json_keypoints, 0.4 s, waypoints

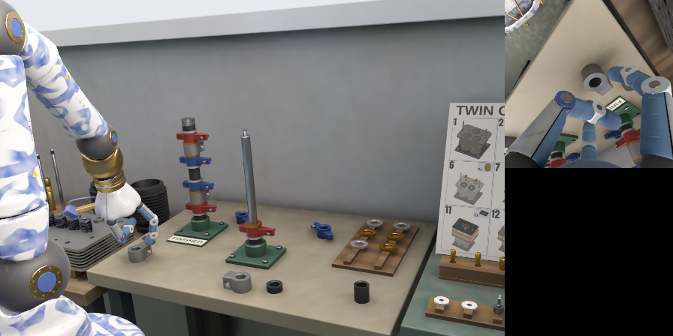R 336 197 824, 21 12 -97, 84 49 24, 51, tips 0 29 102, 30 18 147, -31 18 147. Base. Camera -173 -727 1268, 66 69 -28, 70 -71 -9
{"arm": {"points": [310.7, 181.9, 940.4, 305.9, 179.4, 815.4, 365.3, 213.7, 832.5], "thumb": [0.0, 28.9, 102.4], "index": [30.5, 17.9, 146.5], "middle": [-31.0, 17.8, 146.5]}, "base": [0.0, 0.0, 0.000]}

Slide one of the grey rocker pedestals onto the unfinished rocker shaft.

{"arm": {"points": [310.6, 181.9, 915.5, 305.8, 179.4, 790.6, 365.0, 213.7, 807.5], "thumb": [0.0, 28.8, 102.4], "index": [30.8, 17.4, 146.4], "middle": [-31.0, 18.1, 147.0]}, "base": [0.1, 0.1, 0.000]}
